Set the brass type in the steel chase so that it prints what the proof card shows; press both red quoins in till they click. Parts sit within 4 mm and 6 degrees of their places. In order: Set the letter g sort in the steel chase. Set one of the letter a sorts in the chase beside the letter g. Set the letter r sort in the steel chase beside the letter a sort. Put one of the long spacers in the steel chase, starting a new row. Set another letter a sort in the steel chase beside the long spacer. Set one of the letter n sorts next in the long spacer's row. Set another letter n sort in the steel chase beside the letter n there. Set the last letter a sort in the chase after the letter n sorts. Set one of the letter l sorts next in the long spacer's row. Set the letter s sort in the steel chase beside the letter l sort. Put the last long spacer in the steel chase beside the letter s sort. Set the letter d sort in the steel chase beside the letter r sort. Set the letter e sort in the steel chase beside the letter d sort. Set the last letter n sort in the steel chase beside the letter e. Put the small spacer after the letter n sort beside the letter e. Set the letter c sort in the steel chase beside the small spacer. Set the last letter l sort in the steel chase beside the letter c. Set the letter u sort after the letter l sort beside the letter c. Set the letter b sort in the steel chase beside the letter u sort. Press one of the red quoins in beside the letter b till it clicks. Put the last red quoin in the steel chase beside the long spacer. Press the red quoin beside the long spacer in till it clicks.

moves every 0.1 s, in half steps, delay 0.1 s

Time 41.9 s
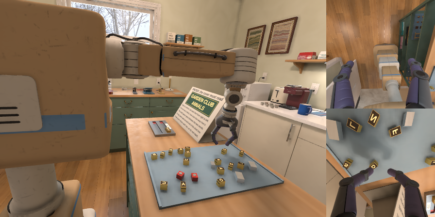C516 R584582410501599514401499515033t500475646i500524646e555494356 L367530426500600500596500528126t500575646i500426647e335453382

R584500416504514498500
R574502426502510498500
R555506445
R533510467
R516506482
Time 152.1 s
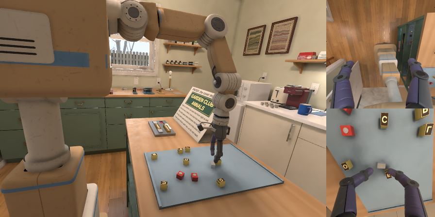C516 R561584388500600500506500600033t500475646i500524646e546463405 L360500450500600500596500529126t500575646i500426647e328426407

hold
hold
R500498500
hold
R498498498
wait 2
R498510498500502500500
R496522500500504500500
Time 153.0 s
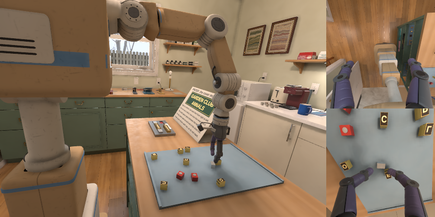C516 R561586388500600500507500600033t500475646i500524646e546464405 L360500450500600500596500529126t500575646i500426647e328426407

R498526500
R498526498t500505500i500495500
R498520498
R498512498t500505500
R498504498t500505500i500495500
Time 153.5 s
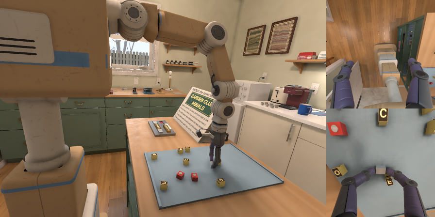C516 R561592388500600500508500600024t500479646i500520646e546470403 L360500450500600500596500529126t500575646i500426647e328426407

Rt500508498i500489497
Rt500516494i500477491
Rt500519491i500472486
Rt500516493i500477489
Rt500514494i500479491
R500492498t500513495i500481492
R500474498i500482493
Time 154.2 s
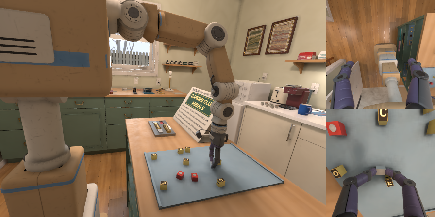C516 R561592389500600500508500600018t500483646i500517646e546470404 L360500450500600500596500529126t500575646i500426647e328426407

R496456502t500512495
R483444528500504500500
R467444559500512500500t500512496i500483493
R454462585500524500500
R446484601500534502500
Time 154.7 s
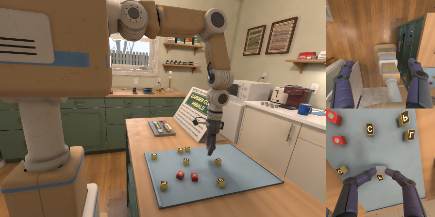C516 R555580400501600500518499598018t500482646i500517646e544455408 L360500450500600500596500529126t500575646i500426647e328426407

R444494607500540502500
R444496609500544500500t500511496i500484494
R444496605500544500500t500510496i500485494
R444496605500544500500i500486495
R444496607500544500500
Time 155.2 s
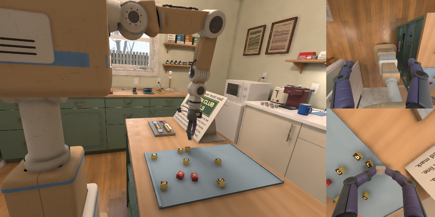C516 R540580431500600501555500584019t500482646i500517646e544457409 L360500450500600500596500529126t500575646i500426647e328426407

R442496609500544500500
R444498605500544500500
R444498605500546498500
R444498603500544498500e455602553
R442498605500544498500e438588571
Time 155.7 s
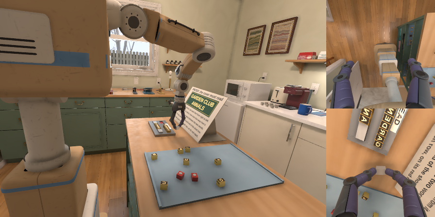C516 R525580461500600501585500553019t500482646i500518646e539482417 L360500450500600500596500529126t500575646i500426647e328426407

R442498605500540498500e422568584 L498498496
R442500605500534498500
R446514595500522498500
R456530579500510498500
R477536543502504496500
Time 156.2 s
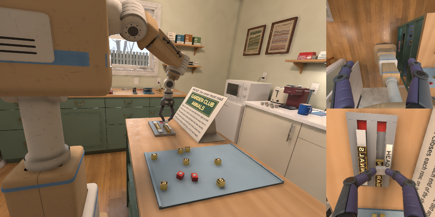C516 R510584488499600500596501528019t500482646i500518646e514494439 L360500450500600500596500529126t500575646i500426647e327426407

R494534512
R504522498
hold
Rt500509497i500487495
hold
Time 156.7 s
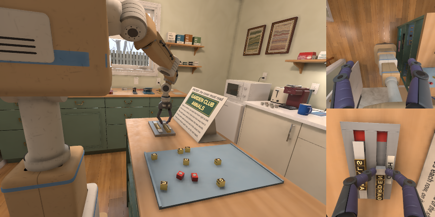C516 R509589491500600501596500528019t500482646i500518646e509496442 L360500450500600500596500529126t500575646i500426647e328426407

hold
R498496494
R498500492
R500504488
R500506488
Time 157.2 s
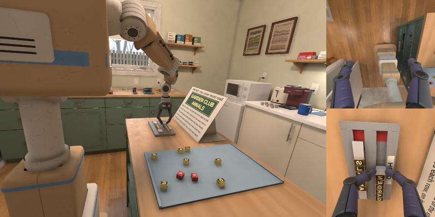C516 R509590490501600501596499528019t500482646i500518646e509496441 L360500450500600500596500529126t500575646i500426647e328426407

R498506490502500502500
R498504490
R500500492
R500500492
R498498490
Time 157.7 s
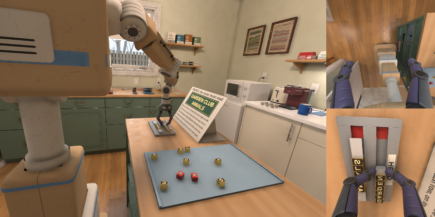C516 R510592489500600502596500528019t500482646i500518646e510497440 L360500450500600500596500529126t500575646i500426647e328426407

R498498490
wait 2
Rt500505499i500493498
R500500492t500499500i500499500
R500498492t500498500i500502500
R498494492t500496500i500504500
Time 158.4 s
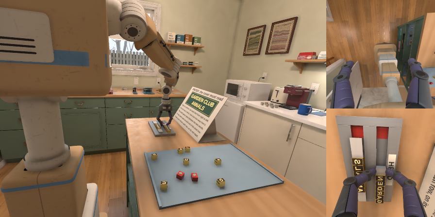C516 R510592489499600502596500528021t500481646i500519646e511497440 L360500450500600500596500529126t500575646i500426647e328426407

R498476492t500494500i500506500
R500456490500498498500t500494500i500505500
R505452470498486498500t500497500i500503500
R509458446498472500500t500499500
R512472428498454500500
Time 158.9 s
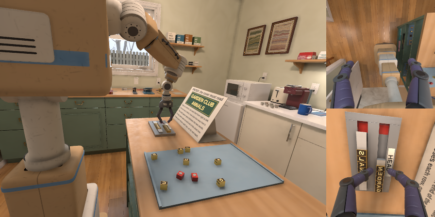C516 R511583481501600501591499542033t500475646i500525646e521494433 L360500450500600500596500529126t500575646i500426647e328426407

R516486418496436498500
R518492414494426498500
R518496416494426498500
R518498416496426498500
R518498414496424496500
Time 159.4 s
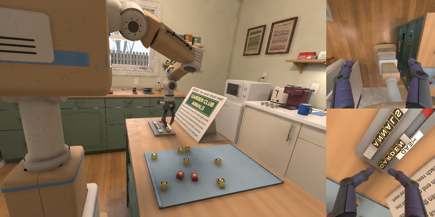C516 R516582461504600499549499587033t500475646i500525646e536486420 L360500450500600500596500529126t500575646i500426647e328426407

R516496416496426496500
R516496416498424496500
R518496418500426496500
R518498414500426496500
R518498414500426496500
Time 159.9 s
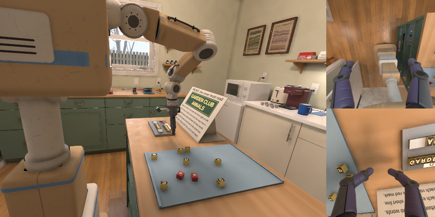C516 R522582438509600503479499598033t500475646i500525646e543471411 L360500450500600500596500529126t500575646i500426647e328426407

R518496416500426496500
R516496416502426498500
R516498416502424498500
R518498416504424498500
R518496416506426498500
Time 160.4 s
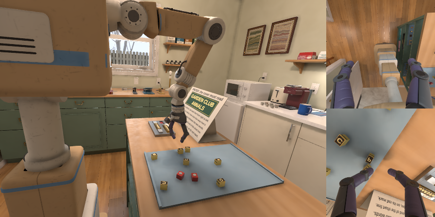C516 R527582415508599510421500561033t500475646i500525646e544460409 L360500450500600500596500529126t500575646i500426647e328426407

R520496416506426500500
R518498420506430500500
R516500426506442500500
R515502434506458500500
R511506448504478500500
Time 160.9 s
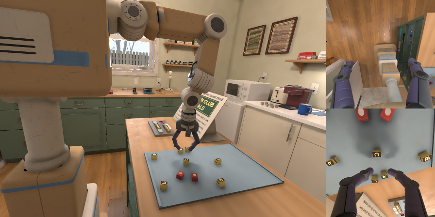C516 R532583395501599516400500508033t500475646i500525646e545464405 L360500450500600500596500529126t500575646i500426647e328426407

R505508462
R502506480
R500500492500500498500
hold
hold
